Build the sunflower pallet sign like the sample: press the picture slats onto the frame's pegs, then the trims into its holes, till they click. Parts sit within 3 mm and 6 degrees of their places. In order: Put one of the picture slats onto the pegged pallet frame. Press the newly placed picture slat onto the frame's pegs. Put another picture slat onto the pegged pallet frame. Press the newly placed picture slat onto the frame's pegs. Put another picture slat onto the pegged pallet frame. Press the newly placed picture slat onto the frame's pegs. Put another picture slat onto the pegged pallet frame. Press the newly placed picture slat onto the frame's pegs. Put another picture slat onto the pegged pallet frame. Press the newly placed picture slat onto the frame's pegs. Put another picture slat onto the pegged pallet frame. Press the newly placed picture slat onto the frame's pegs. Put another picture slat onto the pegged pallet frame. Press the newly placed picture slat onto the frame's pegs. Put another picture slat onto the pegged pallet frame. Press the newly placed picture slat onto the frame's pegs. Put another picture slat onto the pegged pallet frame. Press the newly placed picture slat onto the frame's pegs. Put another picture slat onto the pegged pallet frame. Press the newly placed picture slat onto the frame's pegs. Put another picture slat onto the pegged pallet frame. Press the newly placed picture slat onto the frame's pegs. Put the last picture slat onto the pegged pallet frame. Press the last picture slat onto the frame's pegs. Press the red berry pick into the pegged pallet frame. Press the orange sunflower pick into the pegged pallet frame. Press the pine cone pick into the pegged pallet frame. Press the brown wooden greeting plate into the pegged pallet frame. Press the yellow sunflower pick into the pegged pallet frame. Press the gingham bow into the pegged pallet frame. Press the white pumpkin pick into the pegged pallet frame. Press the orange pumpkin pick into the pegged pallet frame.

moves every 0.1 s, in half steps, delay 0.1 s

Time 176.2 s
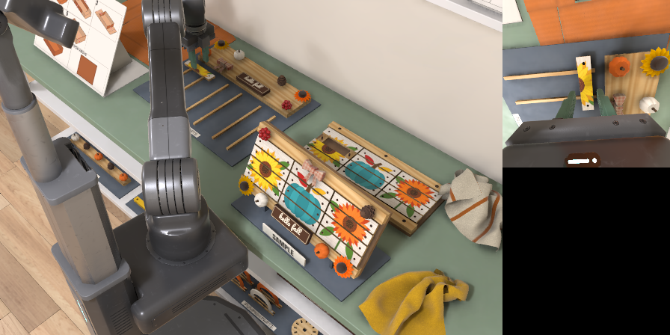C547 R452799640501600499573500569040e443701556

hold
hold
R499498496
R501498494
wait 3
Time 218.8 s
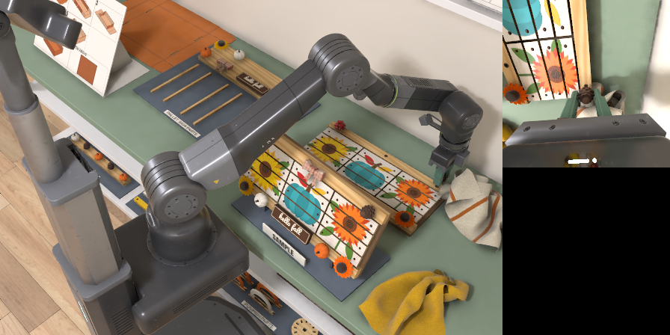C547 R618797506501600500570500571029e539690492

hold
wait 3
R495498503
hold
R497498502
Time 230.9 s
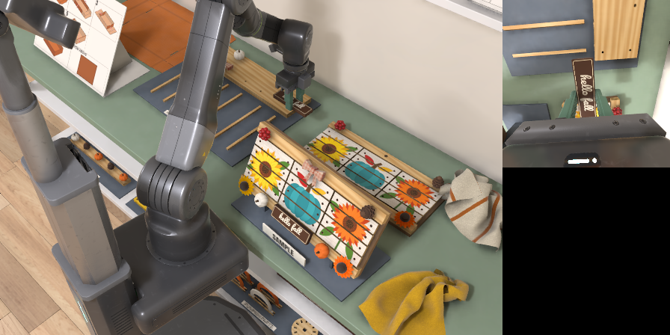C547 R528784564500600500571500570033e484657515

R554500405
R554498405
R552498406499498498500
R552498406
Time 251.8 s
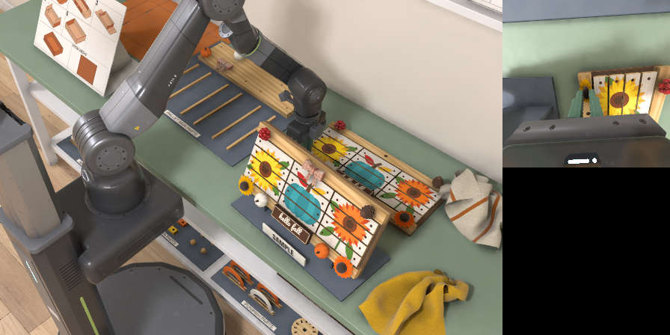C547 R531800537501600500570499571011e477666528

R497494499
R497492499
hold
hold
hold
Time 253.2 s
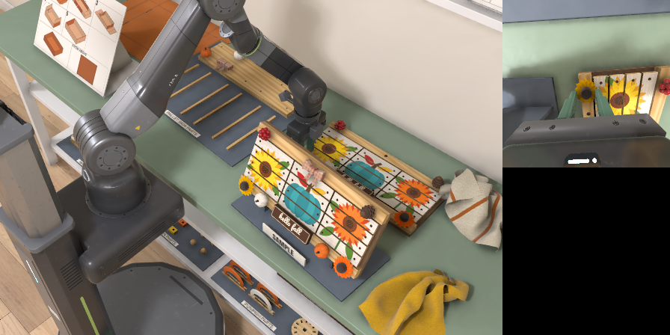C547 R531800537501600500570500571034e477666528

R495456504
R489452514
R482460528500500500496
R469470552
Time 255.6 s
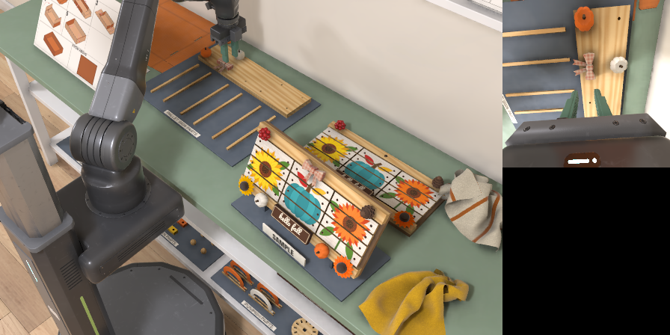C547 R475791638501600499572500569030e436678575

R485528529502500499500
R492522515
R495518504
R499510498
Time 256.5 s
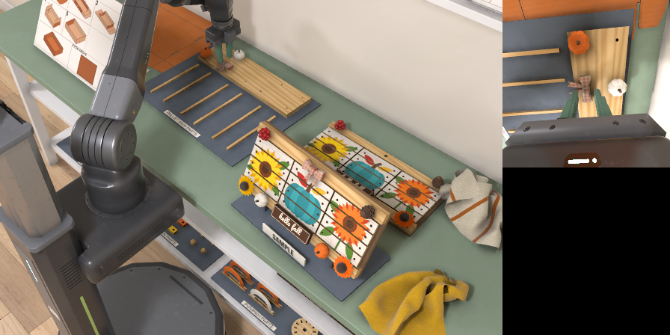C547 R472798643501600500572500569030e435683579

hold
R500498496
R502498495
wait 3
R499514498
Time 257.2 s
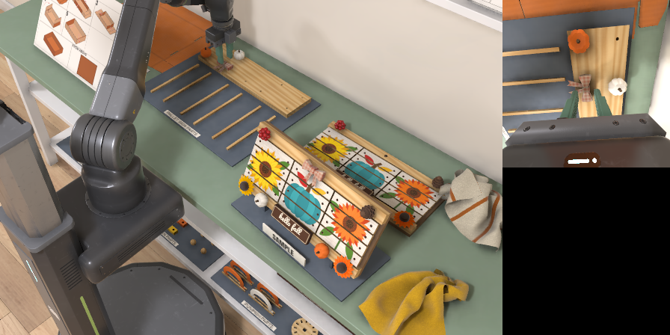C547 R473798643501600500572500569030e435683579

R499528498
R499526498
R499512498
R499504498
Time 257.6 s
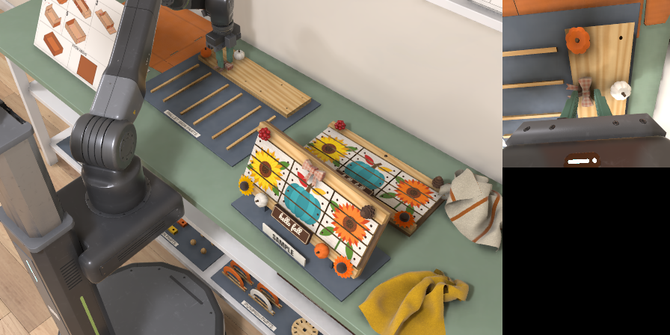C547 R473802643501600500572500569030e436686580

hold
hold
R501498497500498500470
hold
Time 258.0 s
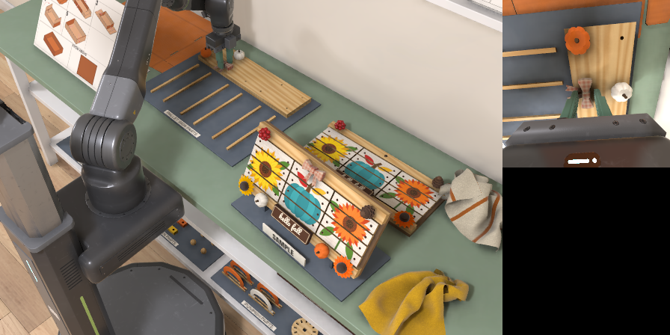C547 R472803643501600500572500569030e436686581

hold
hold
hold
hold
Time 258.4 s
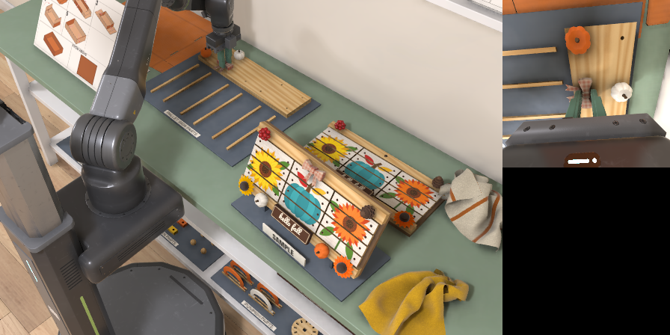C547 R473803643501600499572500570015e436686581

R499496498
R499484498
R501470497
R500458496
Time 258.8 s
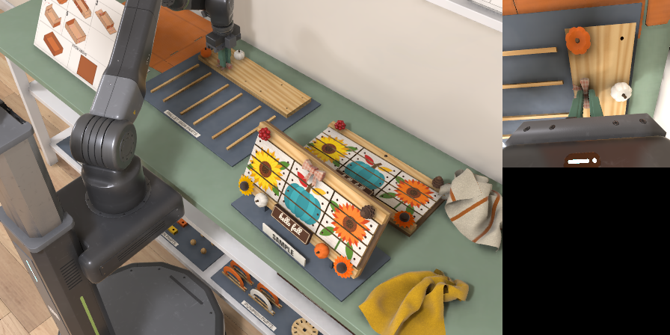C547 R473801643501600499572500570009e435685580

R500450496
R499450498
R499454498
R499472498
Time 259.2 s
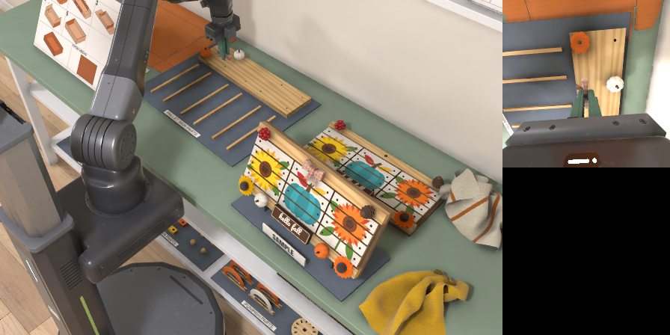C547 R473791643501600500572500570007e434679576

hold
hold
hold
R511482486
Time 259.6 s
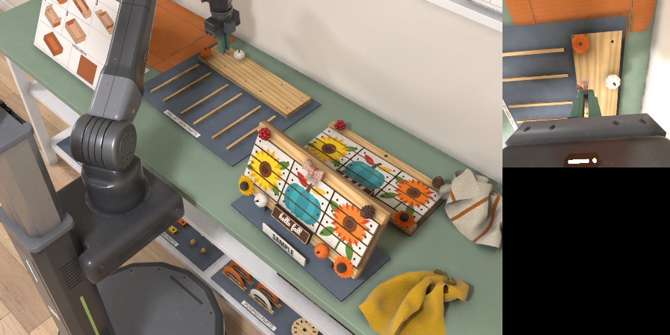C547 R472789643501600499572500570007e434679576

R527468472
R547468454
R564478437
R575486428
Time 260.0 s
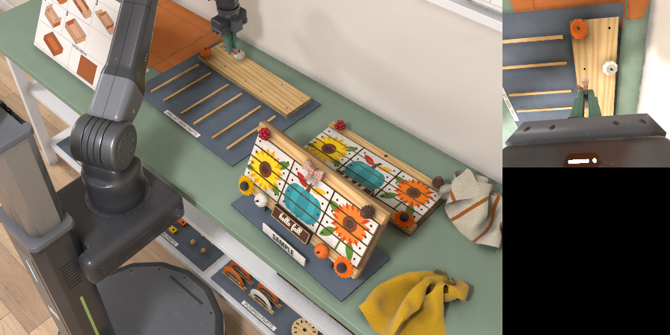C547 R482783634501600500572500570007e439673570

R579492424
R578498422
R580498421
R580498421
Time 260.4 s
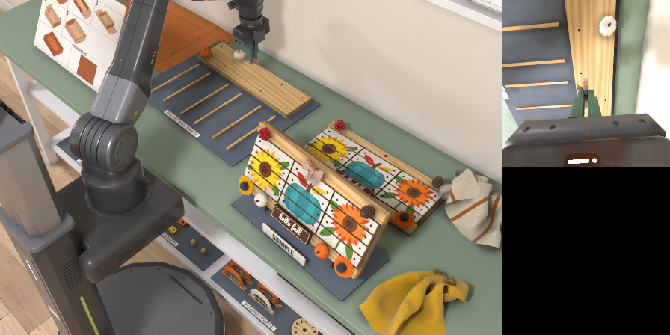C547 R499783618501600500572500570007e448670562

R580498421
R578498422
R579498424
R579498424
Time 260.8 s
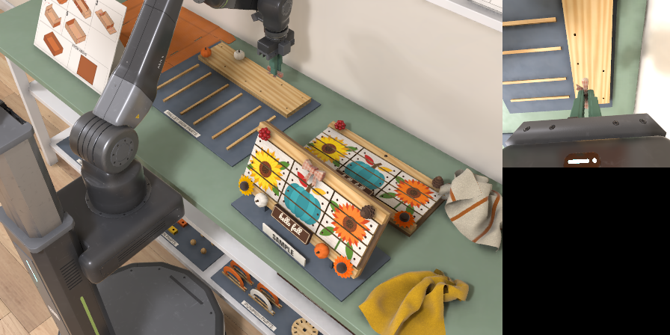C547 R517783602501600500572500570007e458669555

R578498422499498498500
R578498422
R581498423
R581500423
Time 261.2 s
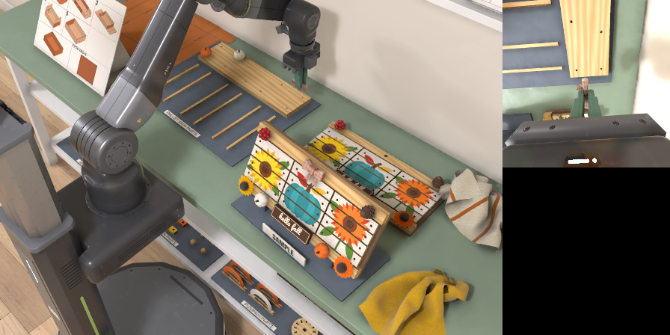C547 R535782585501600500571500570007e469671547

R579500424
R577498423
R578498422
R579498424
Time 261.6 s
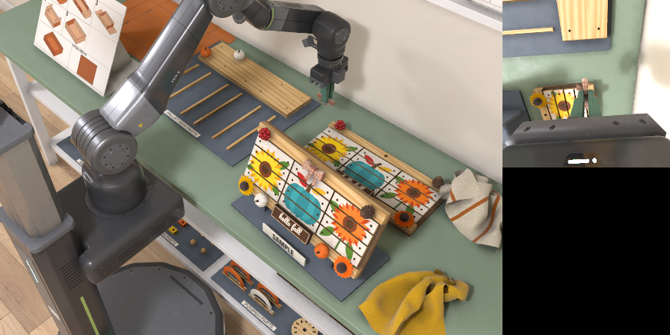C547 R553783569501600500571500570007e479675539

R579498424
R577498424500498500500
R577498424
R577502424
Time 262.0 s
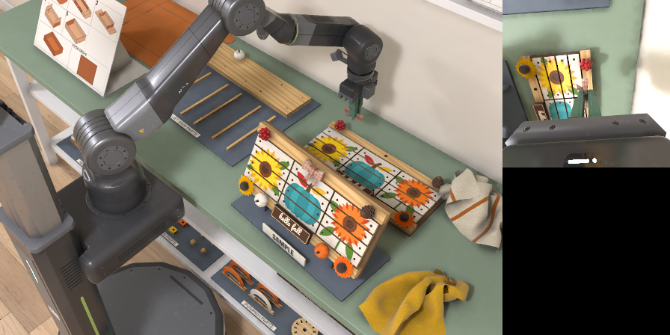C547 R571782552500600500570500571007e490682531

R575508428
R561514441
R545518455
R531522468
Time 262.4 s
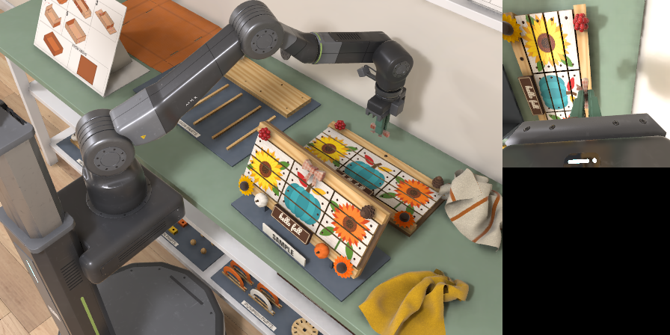C547 R585786539500600500570500571007e499693525

R523526474
R515532484
R506534493
R499528498
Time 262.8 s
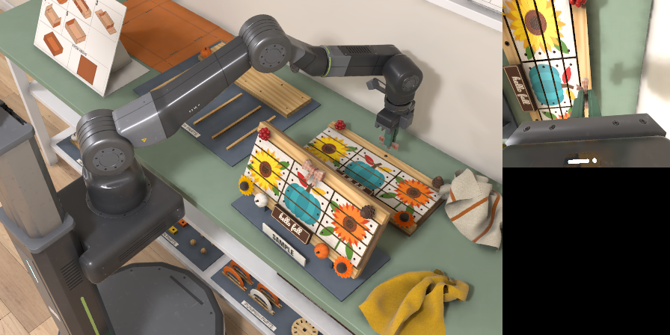C547 R589793535501600500570500571007e503699524

R497520499
R497510499
R497504499
hold
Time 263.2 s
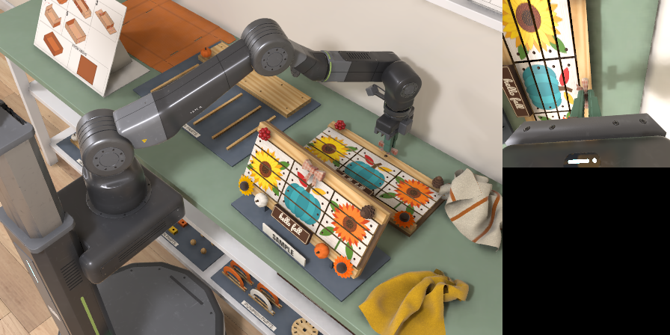C547 R589796535501600500570500571007e503701524

hold
R498498501
hold
hold
R496504502
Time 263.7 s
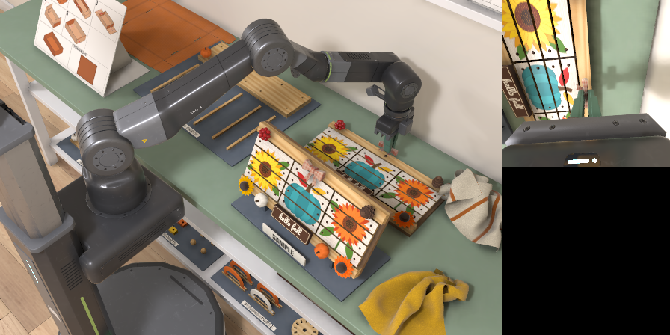C547 R589796535501600500570500571007e504701524

R495510503
R495512503
R496510500
R497508499
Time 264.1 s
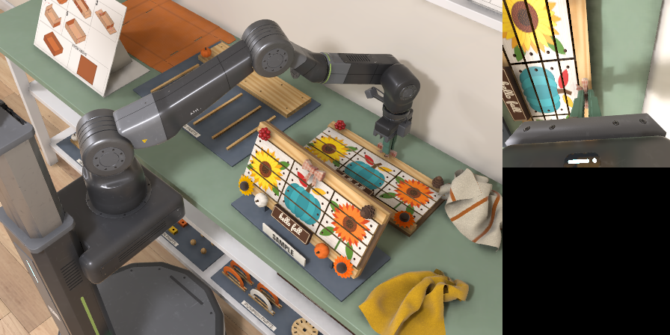C547 R588799536501600500570500571007e504702524

R497508499
R498506501
R498500501
hold
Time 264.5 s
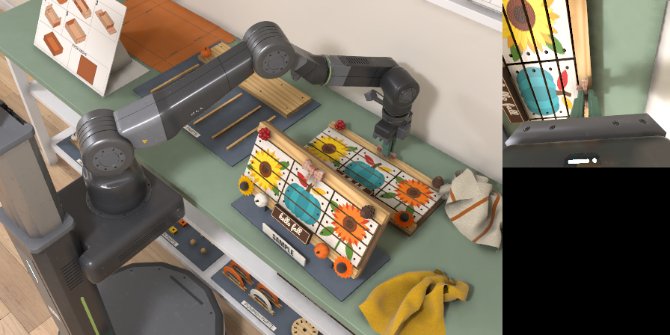C547 R589800536501600500570500571007e504703524

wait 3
R495496503
hold
hold
R496502502500500500500
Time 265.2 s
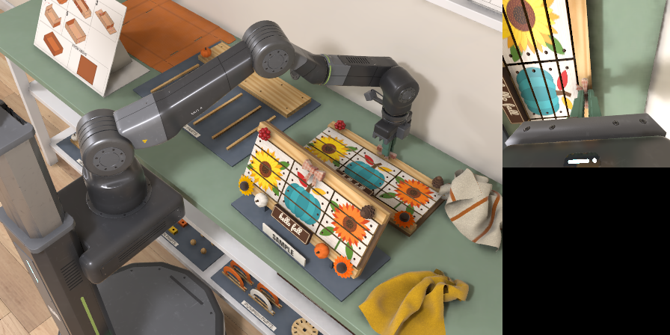C547 R588800536501600499570500571007e504702525

R496508502
R495514503
R496516502
R496518502
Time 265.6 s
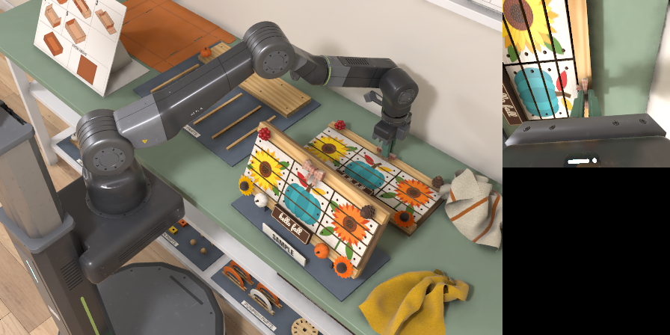C547 R588802536501600499570500571007e504704525

R496520502
R496514502
R495504503
R495496503
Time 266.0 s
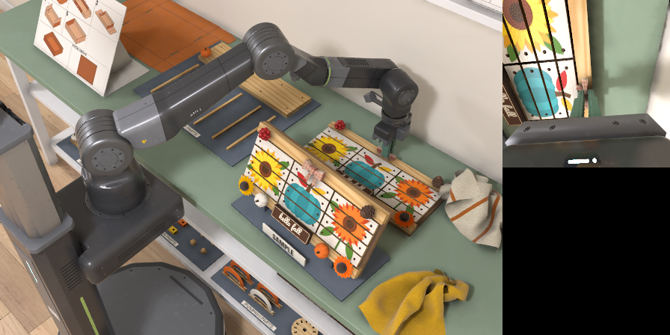C547 R588802536501600499570500571007e504704525

R495490503
hold
R496490502
hold
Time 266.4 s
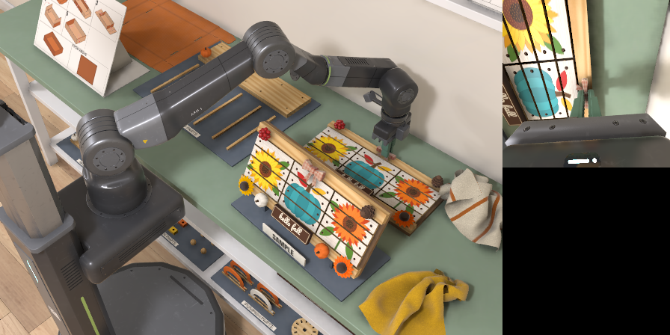C547 R588802536501600499570500571007e504703525

hold
hold
R497496499
R497498499500502500519
R497500499
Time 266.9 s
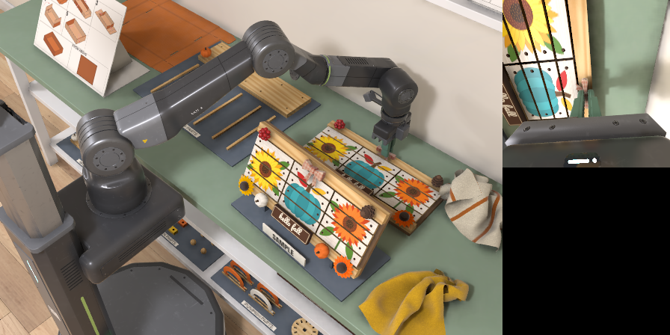C547 R588802536501600499571499571007e504703525

R497498499500500500500
hold
hold
hold
